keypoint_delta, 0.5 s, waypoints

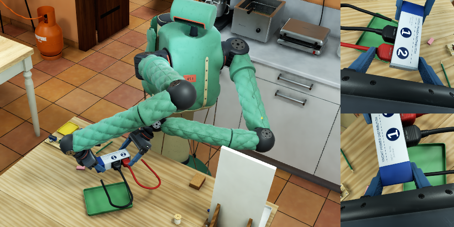R -231 1369 1349, 49 82 29, 49 1 -87, 55. L -117 1355 1396, -61 71 -35, -50 0 86, 91. Camera 1516, 4 62 79, 100 -6 0

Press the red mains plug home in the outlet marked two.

R498500500508499491498497509 L500500499494499512504502492
